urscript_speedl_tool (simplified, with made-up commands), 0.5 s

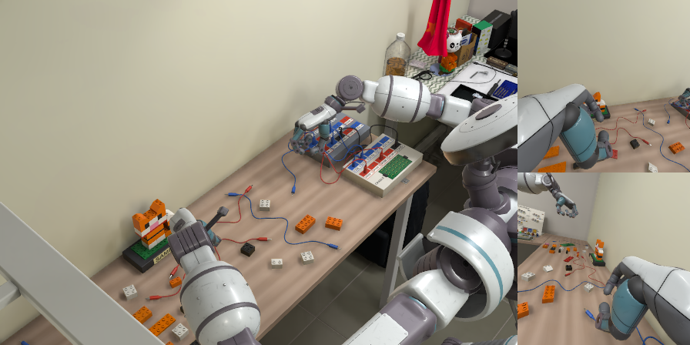R 134 1436 1625, -18 90 -39, -92 -29 -25, 7, tips 24 39 133, 26 79 135, 8 54 93. L -149 1283 1153, 39 82 43, 74 0 -67, 10, tips 24 -37 134, 26 -80 135, 8 -54 93. Camera 1560, -1 68 73, 100 1 0

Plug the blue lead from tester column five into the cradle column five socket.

right: speedl(in_tool([0.011, 0.020, 0.081, 0.02, 0.34, 0.62]), a=5)
right: rq_move(239)
right: set_thumb([0.000, 0.000, 0.000])
right: set_index([0.000, 0.000, 0.000])
right: set_middle([0.000, 0.000, 0.000])
left: speedl(in_tool([0.000, 0.000, 0.000, 0.00, 0.00, 0.00]), a=5)
left: rq_move(233)
left: set_thumb([0.000, 0.000, 0.000])
left: set_index([0.000, 0.000, 0.000])
left: set_middle([0.000, 0.000, 0.000])
